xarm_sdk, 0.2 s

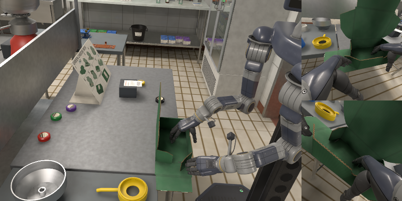R 406 1 17, 1 1 -100, 99 10 1, 96, tips 15 -12 123, 21 106 124, 4 106 126, -13 107 122, -28 103 103. L 347 181 54, -4 -65 -76, -100 -3 7, 96, tips 15 12 123, 21 -103 125, 4 -106 125, -12 -107 122, -28 -104 102. Base. Camera 588 966 840, 0 -85 -53, -100 -3 6
right.set_servo_cartesian([406.1, 0.9, 16.6, 179.3, -0.3, 95.8])
right.set_gripper_position(850)
right.move_thumb(15.2, -11.9, 123.1)
right.move_index(21.0, 105.9, 124.1)
right.move_middle(4.1, 105.5, 125.5)
right.move_ring(-13.1, 106.5, 121.6)
right.move_little(-27.7, 103.0, 103.0)
left.set_servo_cartesian([347.3, 181.3, 53.9, 174.7, -40.2, -84.9])
left.set_gripper_position(850)
left.move_thumb(14.9, 12.3, 123.0)
left.move_index(20.6, -103.4, 125.0)
left.move_middle(4.3, -106.1, 125.2)
left.move_ring(-12.5, -107.0, 121.5)
left.move_little(-28.1, -104.4, 102.2)
base.move(0.0, 0.0, 0.0)

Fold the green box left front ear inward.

right.set_servo_cartesian([403.9, -0.1, 3.6, 182.8, -0.5, 96.3])
right.move_thumb(15.5, -12.5, 123.6)
right.move_index(21.0, 106.0, 124.1)
right.move_middle(7.2, 104.9, 127.4)
right.move_ring(-12.9, 106.2, 122.0)
right.move_little(-27.9, 104.5, 102.6)
left.set_servo_cartesian([367.7, 162.4, 52.6, 177.1, -38.9, -88.9])
left.set_gripper_position(848)
left.move_thumb(15.0, 12.5, 123.3)
left.move_index(21.3, -106.6, 123.5)
left.move_middle(3.6, -105.7, 124.9)
left.move_ring(-12.6, -106.9, 121.5)
base.move(0.1, 0.0, 0.0)
